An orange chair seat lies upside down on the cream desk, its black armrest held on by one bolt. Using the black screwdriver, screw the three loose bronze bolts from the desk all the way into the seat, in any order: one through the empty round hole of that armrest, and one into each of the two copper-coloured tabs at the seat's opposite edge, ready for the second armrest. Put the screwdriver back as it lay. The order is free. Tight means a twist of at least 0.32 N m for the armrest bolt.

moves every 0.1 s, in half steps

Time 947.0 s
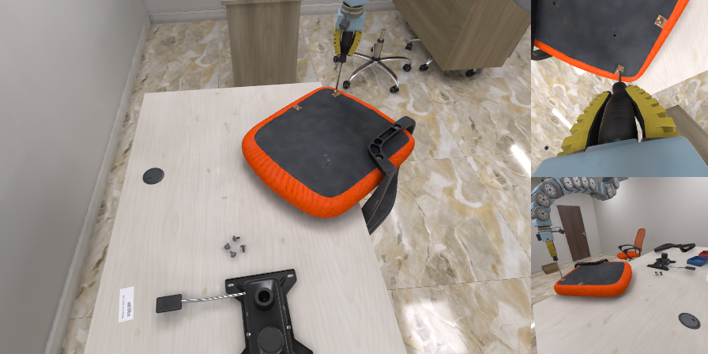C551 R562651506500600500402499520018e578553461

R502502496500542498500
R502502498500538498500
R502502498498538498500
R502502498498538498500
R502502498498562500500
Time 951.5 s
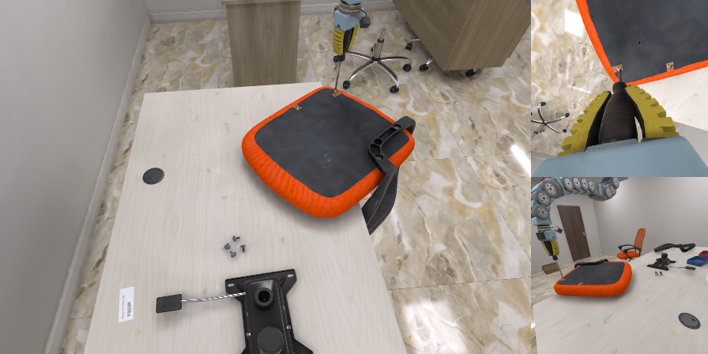C551 R561650507501600500430501429018e579554462

R500500502498390500500
R500504498500388502500
R502500502500388502500
R502502500498392500500
R498502498500394500500
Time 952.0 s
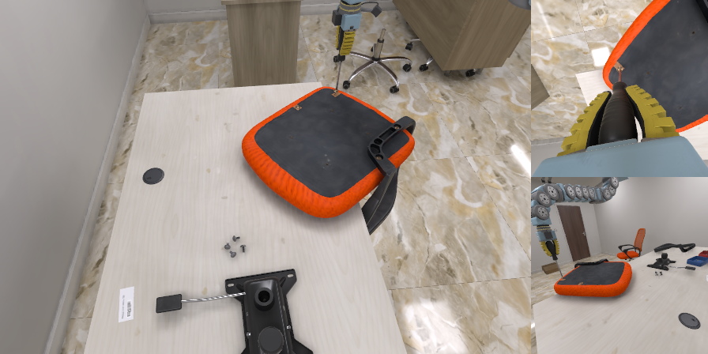C551 R561650506500600499528499404018e584562460

R500502500500394500500
R502500502500396500500
R500502498500428500500
R500502500500472500500
hold
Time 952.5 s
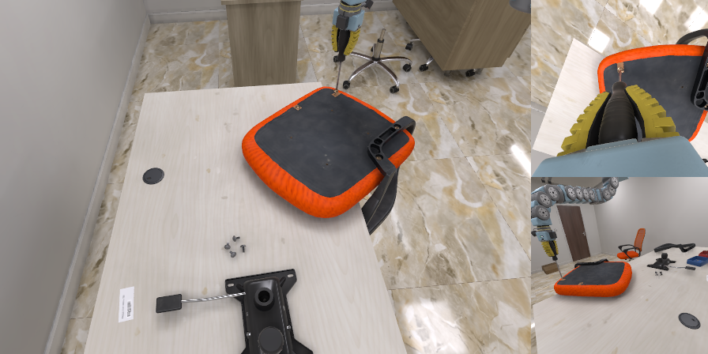C551 R561650506500600500580500439018e585564459

hold
R498500498500500500500
R496500496
hold
R500498498
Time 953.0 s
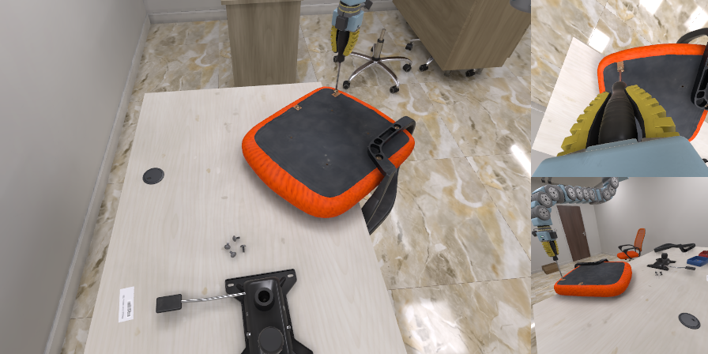C551 R560650506500600500580500439018e584564459

hold
hold
hold
hold
R500500502
hold
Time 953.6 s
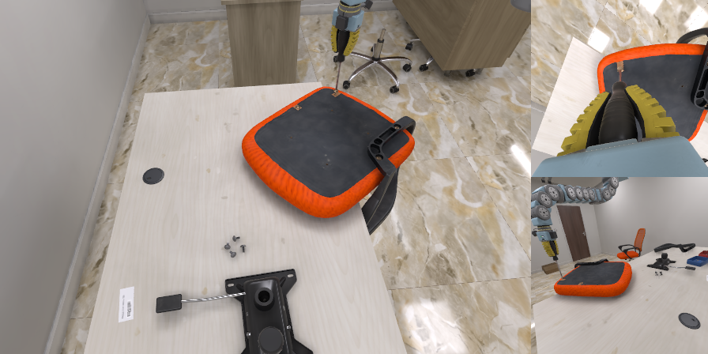C551 R560650506500600500580500439018e584564459

R500502502
R500504500
hold
hold
R500502498
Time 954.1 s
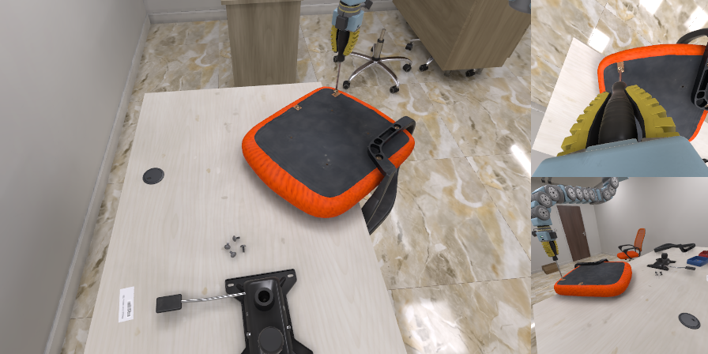C551 R560650506500600500580500439018e584564459

R500500496
hold
R500502498
hold
hold
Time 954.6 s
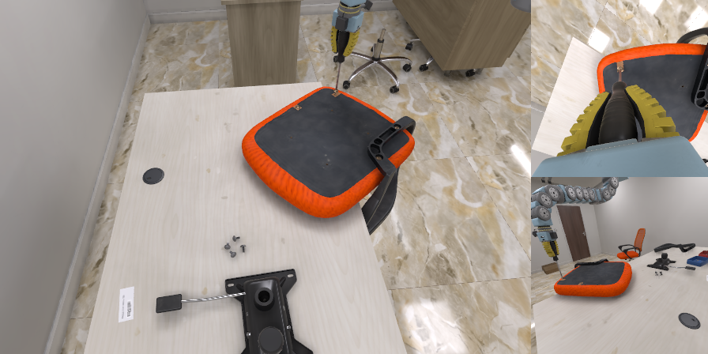C551 R560651506500600500579500439018e584564459

R500500498
hold
hold
hold
hold
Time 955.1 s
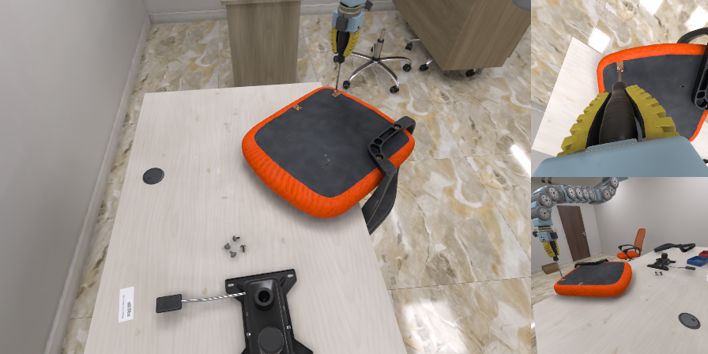C551 R560651506500600500580500439018e585563459

R500502500
R500504500498506500500
R500504502500546500500
R500504502500588500500
R502502502500604500500
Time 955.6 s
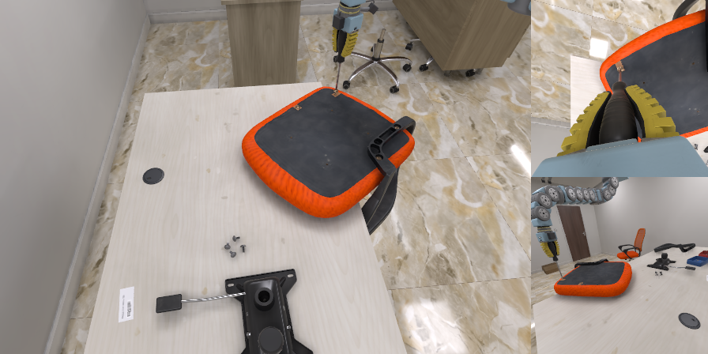C551 R560651506500600500545500411018e584565459

R502502502500608500500
R504502502500610500500
R506502501500608500500e503536488
R506502501500610500500
R504504502500614500500
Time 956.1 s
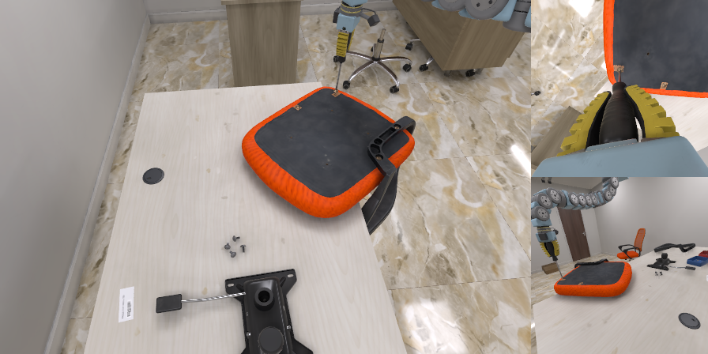C551 R562651507500600500454500411018e585572456

R504504502500614500500
R506504499500614500500
R506504497500612498500
R504504498500610498500
R502504498500590498500
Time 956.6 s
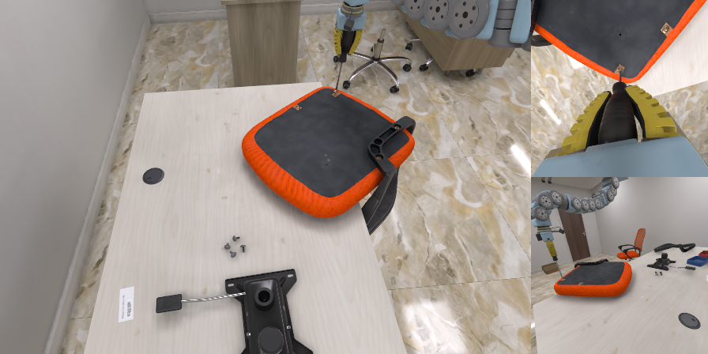C551 R563651506499600500400500507018e582579453

R502504498500558498500
R504504500500542498500
R504504500500538500500
R502504498502536498500
R502504498502534498500
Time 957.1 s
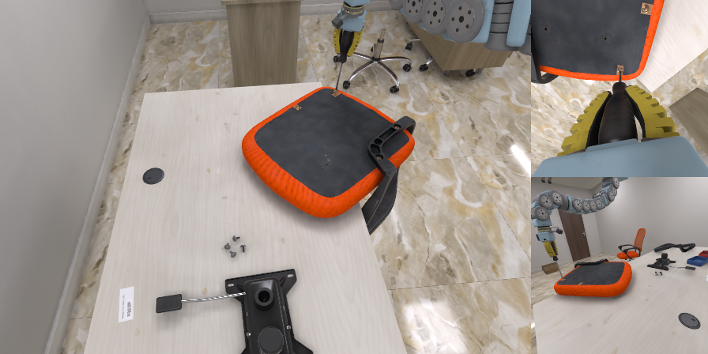C551 R563651506499600500410499543018e582580453

R504504498500546498500
R504504498500576498500
R502504496500590498500
R502504496500570498500
R502504496500548498500
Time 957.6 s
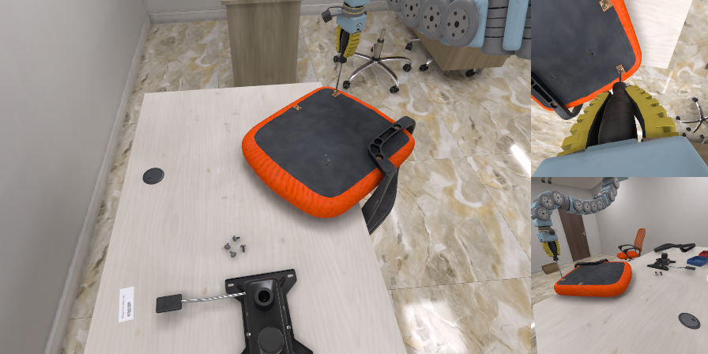C551 R563651505499600500456500590018e582581452

R502504498500538498500
R502504498500534498500
R502504498500534498500
R502504496500538498500
R502504496498562498500
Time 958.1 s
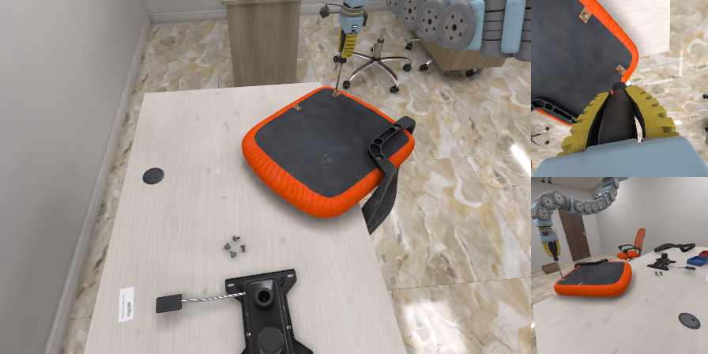C551 R562651505499600501492499600018e581582451

R500504496498590498500
R500504496498604498500
R500504496498608498500
R500504498498580498500
R500504496498534498500
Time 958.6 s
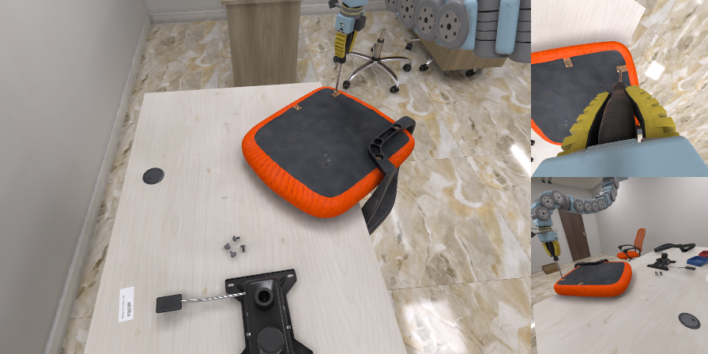C551 R562651505499600500569500573018e580581451

hold
R502504498498500498500
hold
hold
R502500496500492498500
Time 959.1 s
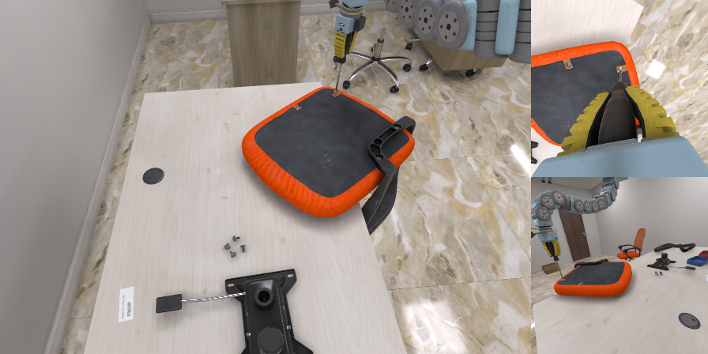C551 R562651505500600500569500572018e580581451

R502496496498478498500
R502492498498478498500
R500492502
R500494502498470500500
R498496502500428500500
